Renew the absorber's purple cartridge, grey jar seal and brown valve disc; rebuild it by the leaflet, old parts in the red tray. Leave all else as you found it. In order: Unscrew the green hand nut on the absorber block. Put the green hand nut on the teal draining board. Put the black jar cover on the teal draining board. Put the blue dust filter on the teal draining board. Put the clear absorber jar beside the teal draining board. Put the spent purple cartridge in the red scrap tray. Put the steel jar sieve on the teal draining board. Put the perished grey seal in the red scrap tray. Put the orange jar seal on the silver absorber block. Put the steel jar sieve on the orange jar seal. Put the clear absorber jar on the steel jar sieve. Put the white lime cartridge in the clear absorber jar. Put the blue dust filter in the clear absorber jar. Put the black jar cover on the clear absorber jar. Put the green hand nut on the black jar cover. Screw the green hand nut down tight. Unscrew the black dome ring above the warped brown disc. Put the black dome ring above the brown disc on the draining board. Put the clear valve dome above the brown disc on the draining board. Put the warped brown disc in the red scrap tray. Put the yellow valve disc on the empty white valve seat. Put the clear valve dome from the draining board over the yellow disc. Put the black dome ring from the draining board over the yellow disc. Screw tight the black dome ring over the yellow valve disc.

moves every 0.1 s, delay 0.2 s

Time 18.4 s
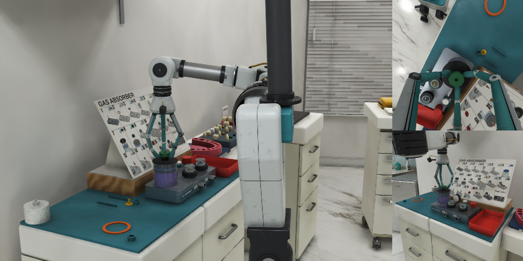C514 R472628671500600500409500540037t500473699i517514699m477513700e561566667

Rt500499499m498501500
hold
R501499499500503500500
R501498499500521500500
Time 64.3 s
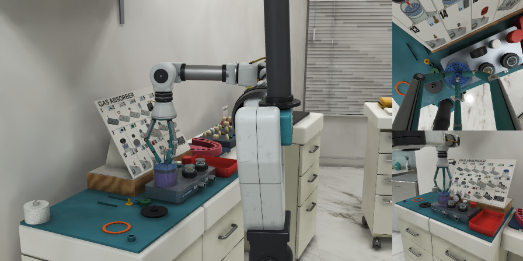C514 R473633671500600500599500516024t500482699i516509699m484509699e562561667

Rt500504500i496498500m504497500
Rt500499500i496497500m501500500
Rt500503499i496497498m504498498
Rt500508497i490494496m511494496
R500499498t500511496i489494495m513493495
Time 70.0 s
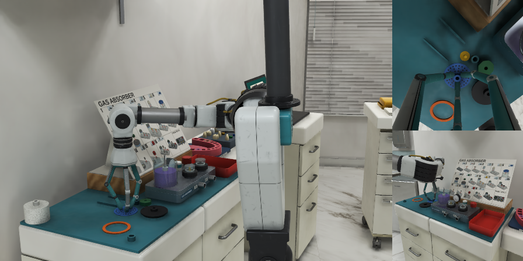C514 R443662639500600500597500476019t500484699i513508699m486508699e528594664

hold
Rt500501500
hold
Rm499500500
hold
Rm500499500
Rm501500500
R501497499
R501490499t500499500m499501500
R501480499500501500500t500498500i501500500
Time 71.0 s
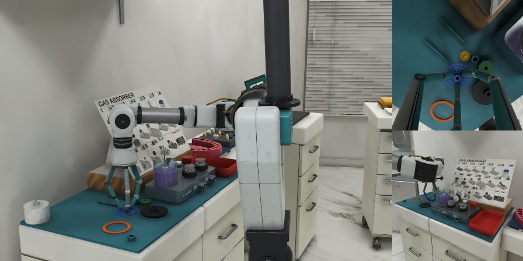C514 R443662639500600500597500476024t500483699i515510699m483509699e528594664

R504467502500504500500i502500500
R508456506500508500500t500496500i504501500m498502500
R513448512500511500500t500491500i508504500m493504500
R519445517500511499500t500486501i512507501m489507500
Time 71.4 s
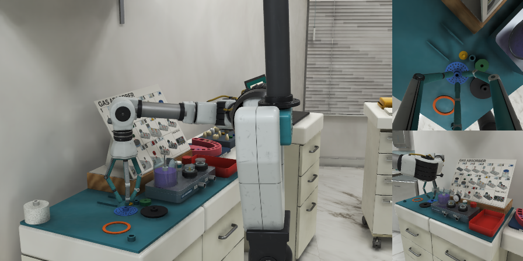C514 R443655639500600500596500473027t500481699i517510699m482510699e528592664

R523446522500511499500t500484501i514508501m486508500
R527449527500511500500t500483500i515509500m485509500
R532454531500512500500t500483500i515509500m485509500
R535458533500511500500t500483500i516509500m485509500
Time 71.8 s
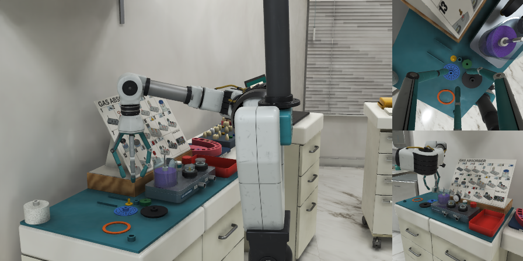C514 R450636646500600500592500460059t500464700i531518700m469518699e533584667

R537467535500511499500
R537475536500511499500m494503500
R534488534500512499500
R530499529501512500500
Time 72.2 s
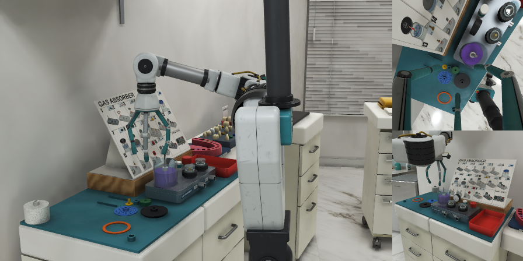C514 R462622659500600499585500448098t500445700i548528700m452528699e546574668

R522507521501511500500
R516511513500510500500
R508513506500507500500
R504515502
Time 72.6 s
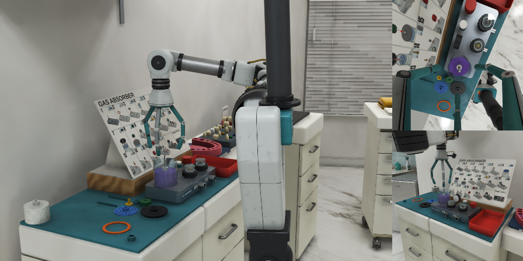C514 R472622670500600500577500436100t500444700i549528700m451528700e559563667

R501514499
R501511499
R501506499
R501502499
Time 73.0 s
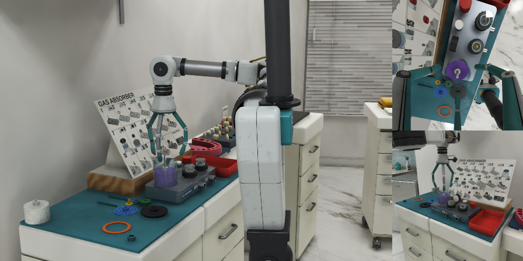C514 R473628671500600500574500433100t500444700i549528700m451528700e562561667

hold
hold
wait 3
R500507498
R500516498t500503500i498499500m502499500
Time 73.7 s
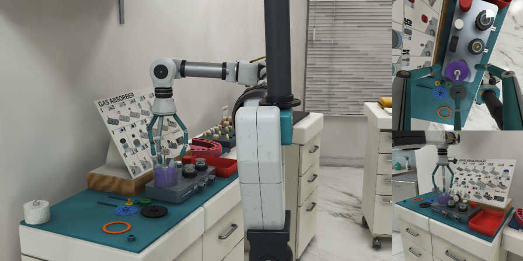C514 R473629671500600500574500433100t500444700i549528700m451528700e562561667

R500520498t500505500i496498500m504498500
R500516499
R501509498t500505500i496498500m504498500
R501503498t500505500i496498500m504497500
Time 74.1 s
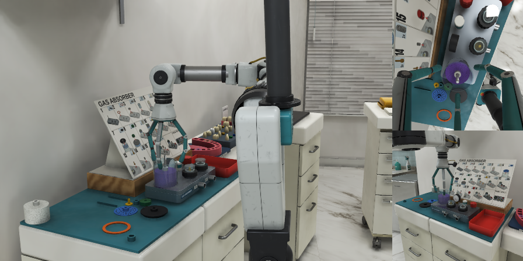C514 R473635671500600500574500433093t500448700i546527700m454527700e562561667

Rt500505500i496498500m504497500
Rt500505500i496498500m504497500
Rt500500499i496497500m504498500
Rt500499500i496497500m505498500
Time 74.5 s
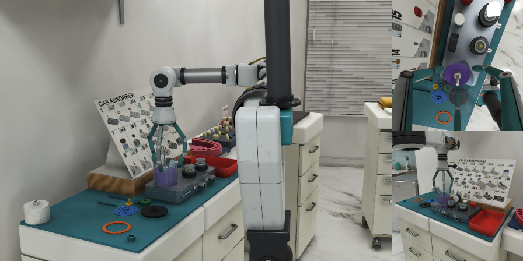C514 R473636671500600500574500433083t500453700i542524700m458524700e562561667

Rt500504499
Rt500514499i486493498m513493498
R500498499t500521497i475486495m524486495
Rt500522496i471483493m528483493
R500498498
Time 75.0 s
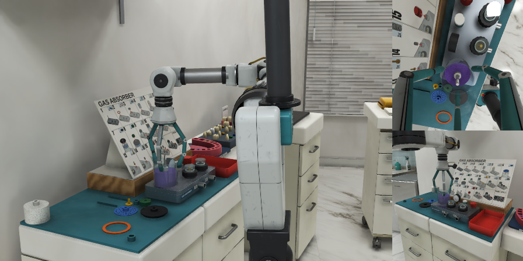C514 R473636671500600500574500433078t500455699i540524700m461523700e562561667

hold
Rm528484494
hold
R501492499
R501481499
R501468499
R501458498
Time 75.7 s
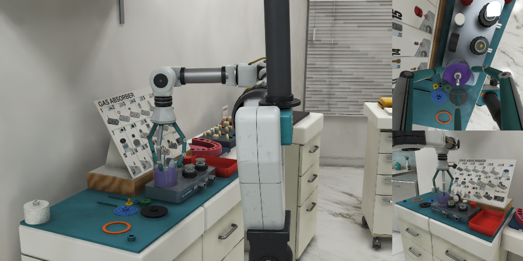C514 R473636671500600500574500433077t500456699i540524699m462523699e562561667

R500451498
R500448498
R500450499
R500455499
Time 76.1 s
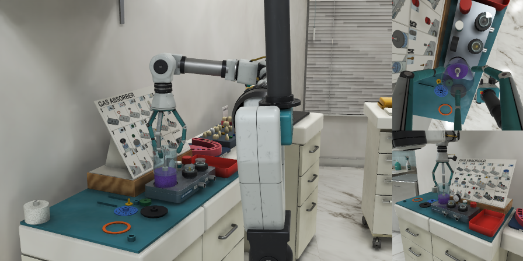C514 R473623671500600500574500433077t500456699i540524699m462523699e562561667

R498465497
R494478494t500520497m528485494
R490488492
R487493491e481509503
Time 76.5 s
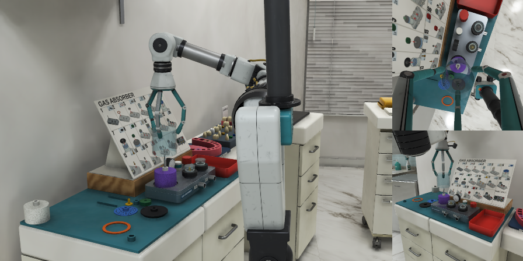C514 R473607671500600500574500433077t500456699i540524699m462523699e556565668

R487494490
R478499485e476504502
R465508478e466507501
R453517472e457511499
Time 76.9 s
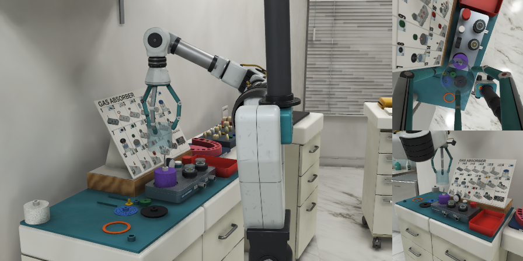C514 R468604668500600500574500432077t500456699i540524699m462523699e549569668

R449524469e454515497
R451529469e457515495
R453533470e461511494
R454535472e464510493
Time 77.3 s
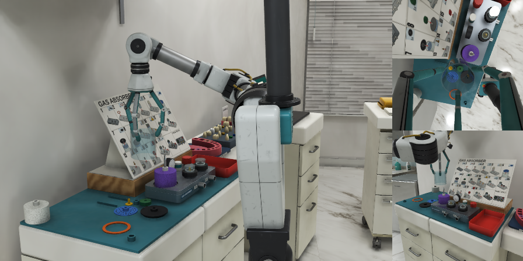C514 R454609659500600500574499433077t500456699i540524699m462523699e534573668

R455537472
R458539474
R460541475
R466539478
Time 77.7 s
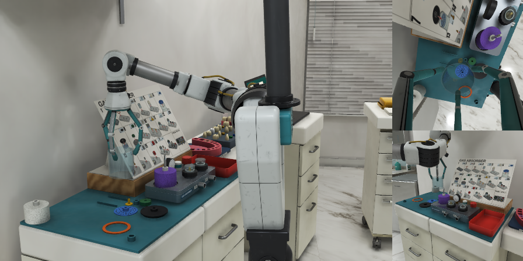C514 R437622649501600500574499433077t500456699i540524699m462523699e519577665

R472535482
R480529486
R486524490
R492518493
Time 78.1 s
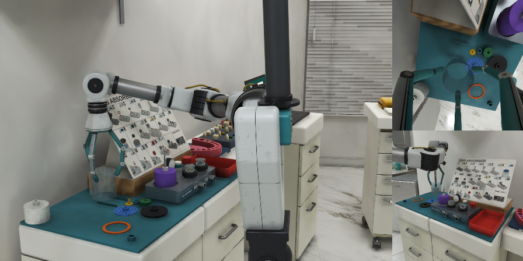C514 R423637641501600500574499433077t500456699i540524699m462523699e508584660

R496513496
R500508498
R501505499i472484494m529485494
R501503499
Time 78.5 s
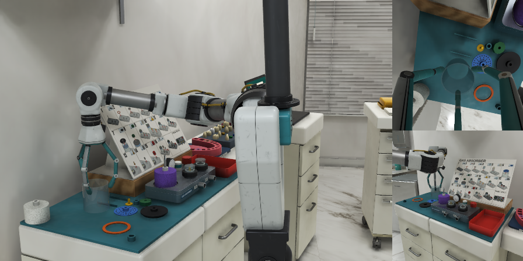C514 R419645639500600500574500433077t500456699i540524699m462523699e505587658

hold
hold
hold
Rt500518498i475486495m526487495
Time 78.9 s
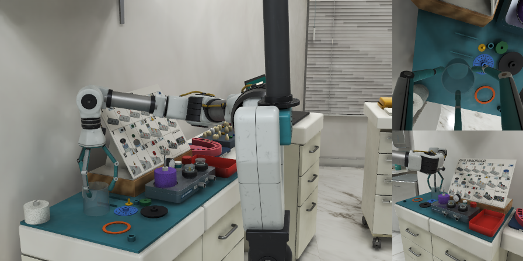C514 R419647639500600500574500433077t500456699i540524700m462523699e505588658

Rt500508499i489494498m512494498
Rt500499500i501500500m499500500
Ri501500500m499500500
Rt500498500i501501500m498500500
Rt500498500i501501500m499501500
Rt500496500i503502500m497502500
Rt500491500i507503500m492504500
Ri505502500m493503500
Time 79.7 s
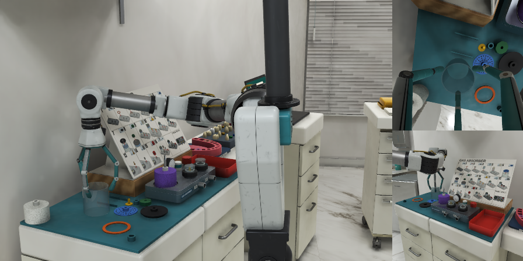C514 R419647639500600500574500433083t500453699i542525699m460524699e505588658

Rt500495501
hold
Rm499500500
hold
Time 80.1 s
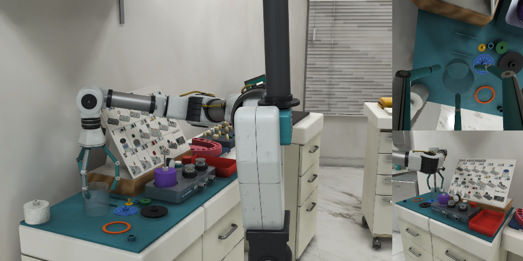C514 R419647639500600500574500433098t500444700i548528700m453528699e505588658

hold
R501492499
R501486499
R501480499
R502478499
R508475503500502500500
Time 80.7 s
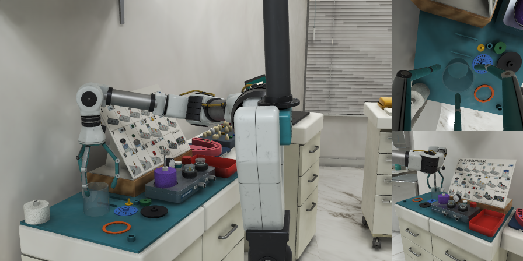C514 R419644639500600500574500433098t500444700i548528700m452528699e505587658

R517473508500504500500t500502500i498499500m502498500
R529472515500506500500t500508500i493496500m507496500
R538472520500506500500t500512500i490494500m510494500
R544474523500506500500t500512500i490494500m510494500
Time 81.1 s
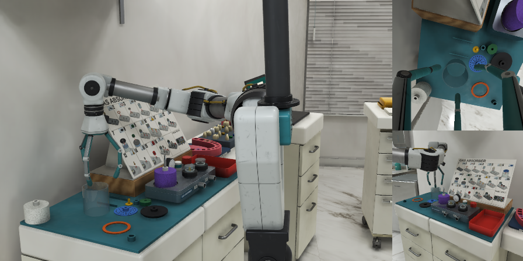C514 R423636641500600500572500430096t500445700i547527700m453527699e507584660

R547477525500506499500t500512500i490494500m510494500
R548480526500506499500t500512500i490494500m510494500
R549482526500506499500t500513500i490494500m510494500
R550485526500506500500t500513500i490494500m510494500
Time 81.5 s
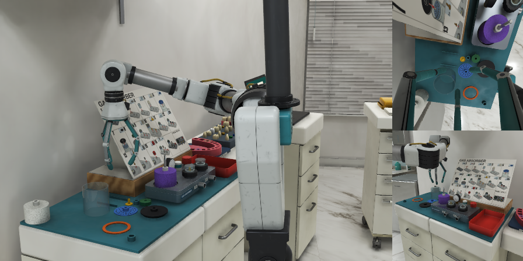C514 R438627650500600500566500425065t500462700i534520700m466519699e521579665

R550487527500506500500t500506500i490494500m510495500
R548490526500506499500t500505500i495497500m504498500
R546494524500506499500t500503499
R540499521500506499500t500509498i493496498m507496498
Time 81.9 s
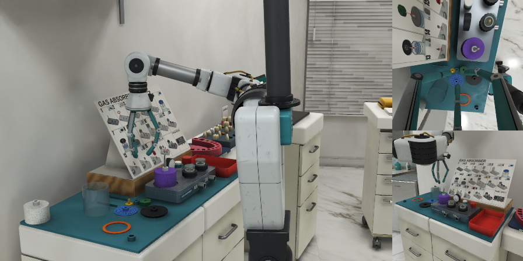C514 R456622660499600500560500420037t500475700i521512700m479512700e539573668

R534502517500506500500t500501500i499499500m502499500
R525503513500506500500
R518505509500506500500t500496501
R511511505
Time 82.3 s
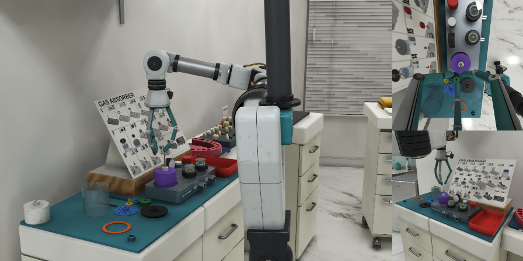C514 R469622669500600500554500416028t500480699i518510699m482510699e556567668

R505517501
R502520499
R501517499
R501511499
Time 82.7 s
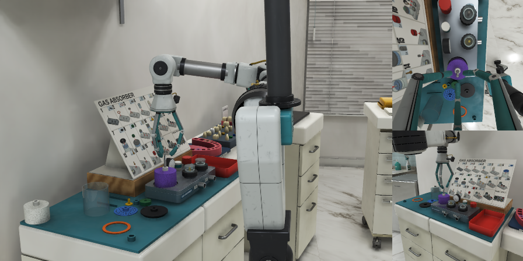C514 R473627671500600500550500414032t500478700i519511699m481511699e561564667

hold
hold
hold
hold
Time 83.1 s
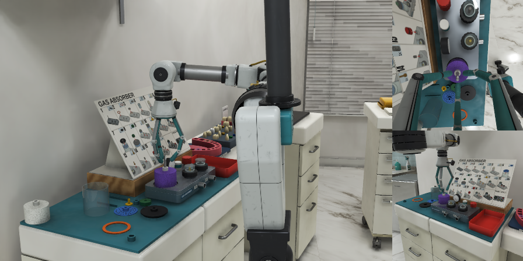C514 R473631671500600500550500414032t500478700i519511699m481511699e562564667

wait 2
R501507499
R501516499t500503500i497499500m502499500
R501519499t500505500i495498500m504497500
R500516499t500505500
R500509498t500505500i496497500m504498500
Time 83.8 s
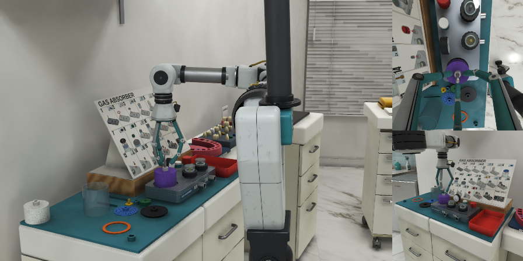C514 R473635671500600500550500414029t500479700i518510700m482511699e562564667

R501504498t500505500i496497500m504498500
R501500498t500505500i496497500m504498500
Rt500501500i499500500m504498500
Rt500504498i495497498m504498498
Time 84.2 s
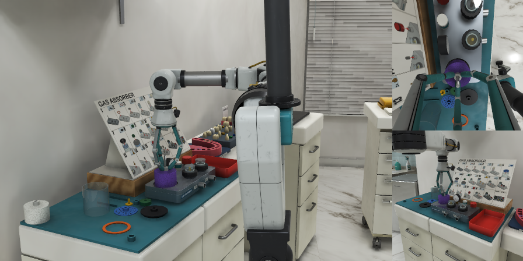C514 R473639671500600500550500414017t500485700i513507700m487508699e562564667

Rt500512495i486492494m513492494
Rt500520493i476486490m522487490
Rt500521492i474485488m525486489
Ri474484488
hold
R501497499m524488489
R501488499
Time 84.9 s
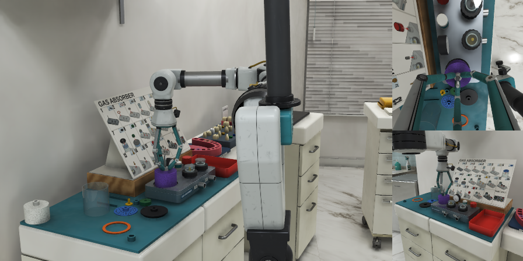C514 R473639671500600500550500414013t500488699i512507699m489506699e562564667

R501477499
R501464498
R500455498
R500450498
